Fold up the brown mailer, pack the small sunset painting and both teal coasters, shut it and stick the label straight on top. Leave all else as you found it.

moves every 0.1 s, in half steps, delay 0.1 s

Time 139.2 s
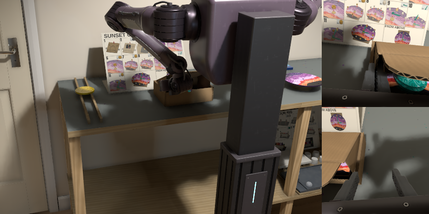C524 R572642659472574561589496546062e656549633 L503654645470537588594499533002e459569600

R497472510498464487500e547524458
R493472508500464488508e533524470
R491472508503464490500e524520477
R488474509503464490508e514510483
R486474508503464490500
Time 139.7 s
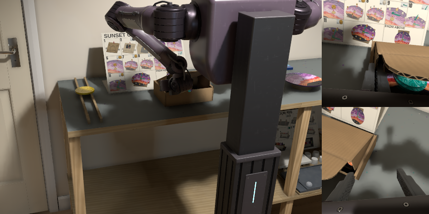C524 R571634662461578549567488573086e669555621 L503654646470537588594499533002e459569600

R485474506503464490508
R483476506503464490500
R479476504503464490506
R474478501503464490500
R469480498505464491503
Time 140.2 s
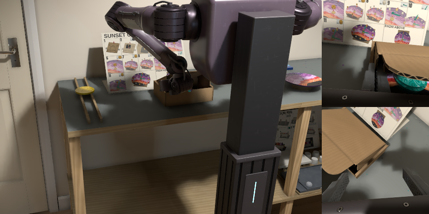C524 R566628664454581535536481591101e669554621 L503654646470537588594499533002e459569600

R464482496505464491500
R454486492502464492500e459470536
R440490489502464492500e442466546
R431494484503464490500e430468550
R426496481503464490500
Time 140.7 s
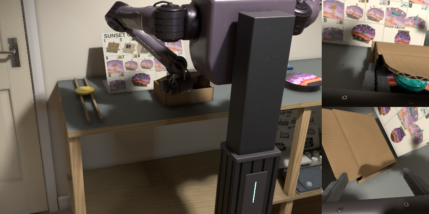C524 R553624663450584521500476597104e659547629 L503654646470537588594499533002e459569600

R426498481503464490500
R435514473502468492500
R449528469503474495500
R472522477502484497500
R492506491
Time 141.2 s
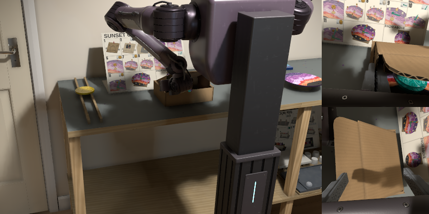C524 R536628657453588509470475592104e640543641 L503654646470537588594499533002e459569600

hold
hold
L499500497500500500520
hold
hold
hold
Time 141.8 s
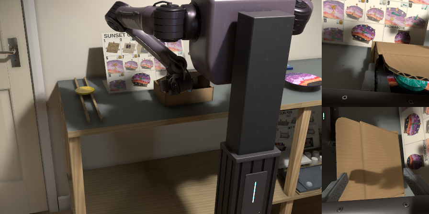C524 R536628656453588508469475592104e639543641 L503654646470537588595499533002e459569600

L501498498
hold
L500496496498500499497
L502482469493500496500
L501466441485500494491
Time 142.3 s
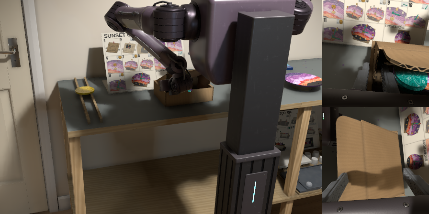C524 R535628656453588508469475592104e639543641 L503654645470538587594499533022e459569600

L485466441477500492500
L467478456471500491495
L463486472471500491500
L471490482475500491500
L474490485477502492493e460554395
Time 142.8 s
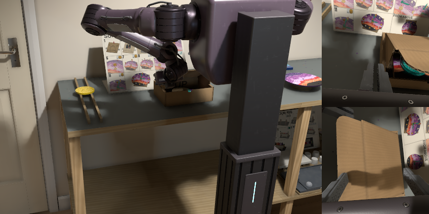C524 R535628656453588508469475592104e639543641 L497647633474559577594499533007e439569577

R501500498502500501500 L471490486479502493500e480558418
L465490485479500493500e492540441
Re495494502 L466490488478500494500e494516467
R502506497 L475494507482514499500e491490467
R501512494498500499500 L488498530489528503500e487478465
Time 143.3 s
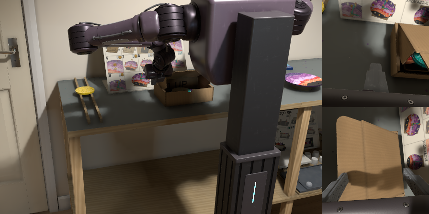C524 R535628656453588508469474592104e639543641 L489645629480576562595499532000e433580556

R502516492 L494498540494534503500e491480472
R502514492 L495498541494536503500e493484484
R505516491500500500500 L495498538494536503500
R504514493 L493498537494536503500
R504514493498500499500 L496498536494536503500
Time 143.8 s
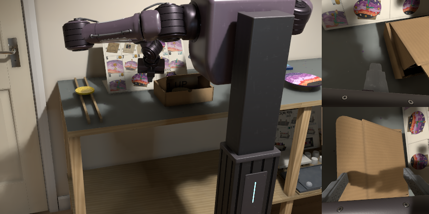C524 R536632655453588507469476592104e638544642 L486645639496581558600503501000e430575550

R504514493 L496500536493536505500
R504516493498500499500 L494500536493536505500
R504516493 L494500536492536502500
R504514493 L497498535492536502500
R504514493500500500500 L497498535493536505500
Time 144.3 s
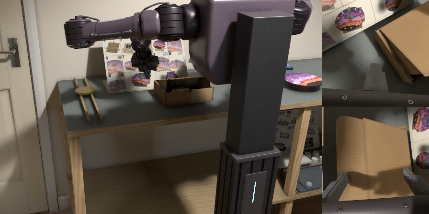C524 R536637653454589506469478592104e638546642 L484646649513585550594505467000e431575554

R503516495497500501500 L501502535493536505500
R503516495 L504502537492534502500
R503514495 L508504539491534504500e523492566
R503514495498500499500 L514504540493536505500e529490571
R503514495 L520506541494536503500e534484574
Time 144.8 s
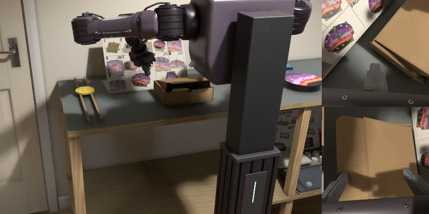C524 R537641652454589504469479593104e637549643 L484646660525589537577504436000e435574568

R503516495 L527508542492534502500
R503516495500500500500 L532508545493534505500
R503514495498500499500 L538510547493536505500
R503514495e488502505 L547514547493536505500
R502514497 L557516546493534505500
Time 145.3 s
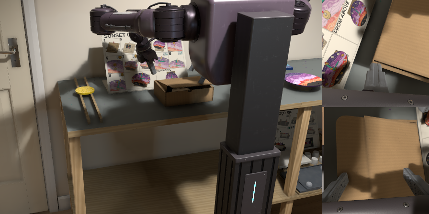C524 R537645651455589503469481593104e636551644 L491649673533593519550500414000e448570589

R502514497500500500500 L573516541494526503500
R502516497498500499500 L589520534496516503500
R502516497 L597524523499508502500
R503514495 L592522515
R500508496 L554510505
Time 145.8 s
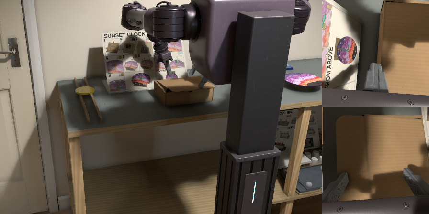C524 R537650651455589502469483593104e635552645 L513655684533594507530496405000e474571608

L517502498
hold
hold
R499498497500500500500 L498498495
hold
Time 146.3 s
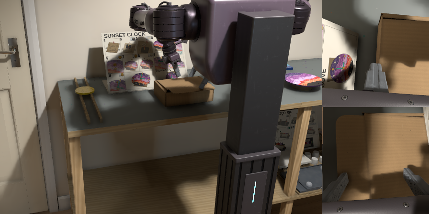C524 R538651650455589502468482593104e635553645 L520657686533594507531497405000e479572610

L501504494
L504512493
R502508497 L503516495500498500500
R506524494500498500500 L503518495
R507536495503498502500 L503518495
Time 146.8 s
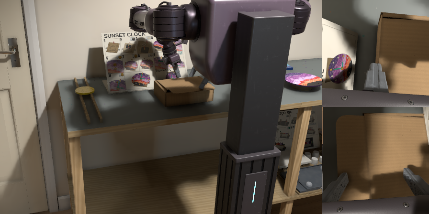C524 R538651650455589502468482593104e635553645 L520658685533594508531497405000e479573610

R504538500513500505500 L503518495
R502536505524500507500
R501530507530498508500e513538498 L503518495500500500500
R499524511529498509500e519540495
R497518517526500508500
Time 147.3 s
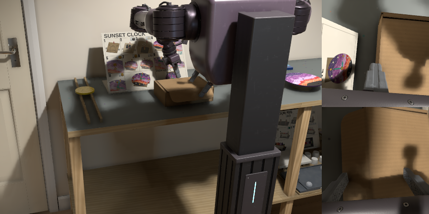C524 R538660650450586514469467589104e637561645 L520658685533594508531497405000e480573610

R497514517518502505500
R499512513511502501500
R503512504504502500500
R508510486501500498500
R512508470497500496500
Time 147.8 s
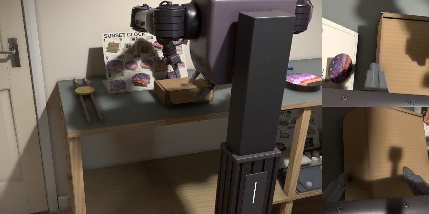C524 R538661651447582522470458586104e639564644 L520658685533594508531497405000e480573610

R514500462493500496500
R510496469494500499500
R504496484
hold
hold
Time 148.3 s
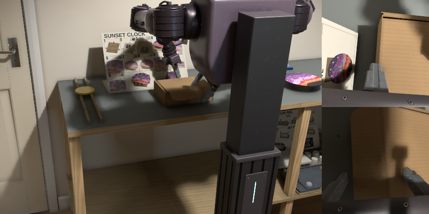C524 R541662644449584518469462587104e641564643 L520658685533594508531497405000e480573610

hold
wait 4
R496498507489500496500
R493496512481502494500 L504520493
R492498514492502498500
R495506513510500503500e494500503 L503522490
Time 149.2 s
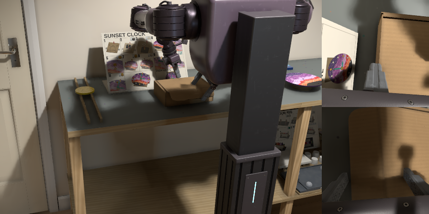C524 R540661645451586512469469590104e639563644 L520658685533594508531497405000e480573610

R495510513521498507500e503512499
R496510516527500508500e513530493
R495500520519502506500e511526492 L506520490
R495490520510500503500e507510495
R493482524504500500500e503498499 L505518491
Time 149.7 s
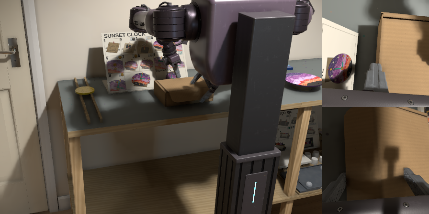C524 R539663648447581525471454584105e641567643 L520658685533594509532498405000e479573610

R492478526498502499500
R492476530492502498500 L503518490
R491476532489502496500 L503516490
R489478535485502494500 L504514489
R487480539481502494500 L505514487496502500500
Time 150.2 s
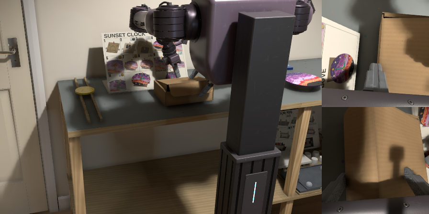C524 R537657652448583521470459586106e641565643 L520658686533594510532499405000e479573610

R487486539479502493500
R490494531477500492500 L504512489
R490500531480500491500
R492502527485500494500
R494504519490500497500
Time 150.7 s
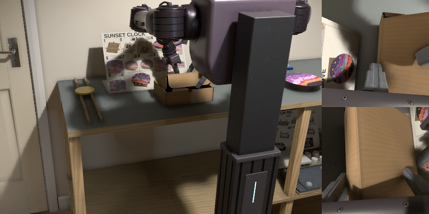C524 R535653661453588507468476592105e635561645 L520658686533594509531498405000e479573610

hold
hold
hold
R501502498490500497500 L505512491
R503508499481500494500
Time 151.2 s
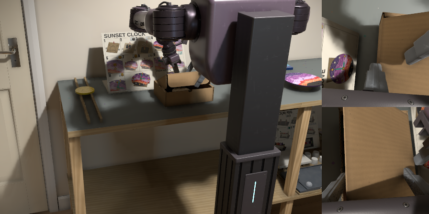C524 R534654663454589503468480593105e633561646 L520658686533594508531497405000e479573610

R505514496477500492500 L505512491
R507522492475500491500e466502508
R508522486480500491500 L504512493498500499500
R510520478488500493505
R513522468493500496500
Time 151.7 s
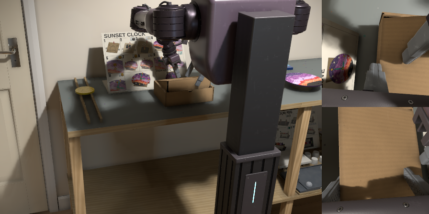C524 R534654662458590490467495594106e628560647 L520658686533594508532497405000e480573610

R515524460498500499500
R516524459501500498500
R513514468504498500500 L504506493
R509472480508498502500 L504476493
R504432489508500502500 L503446495
